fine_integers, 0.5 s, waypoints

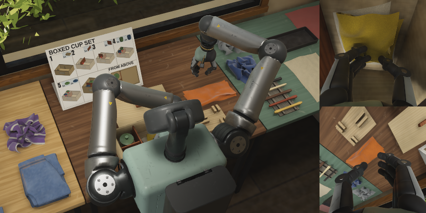R 521 -392 223, 0 0 -100, 59 81 0, 24, tips 0 -22 145, 23 20 147, 0 20 147, -23 20 147. L 328 -134 32, 0 3 -100, 1 -100 -3, 16, tips 0 22 144, 23 -21 148, 0 -12 145, -23 -24 149. Base. Camera -525 382 1554, 55 -30 -78, -42 -91 5
52142,-39188,22313,-9661,-29873,-9,2438,0,-2187,14480,2303,1989,14705,0,2021,14682,-2303,1981,14705,32772,-13365,3239,-31113,-221,44,1611,0,2231,14429,2303,-2142,14812,0,-1150,14525,-2303,-2412,14861,0,0,0

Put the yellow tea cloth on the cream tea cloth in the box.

52158,-39170,22308,-9661,-29874,4,2461,0,-2250,14498,2303,1997,14700,0,2030,14677,-2303,2000,14706,32717,-13292,3080,-31112,-224,45,2588,0,2449,14488,2303,-3004,14934,0,-1957,14792,-2303,-3478,15046,0,5,2
